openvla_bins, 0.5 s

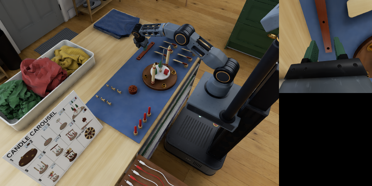R 22 -348 1484, 16 37 92, 84 44 -32, 44. Base. Camera 1083, 0 -59 -81

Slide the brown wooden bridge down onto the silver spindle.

132 138 153 128 128 128 119 128 128 128
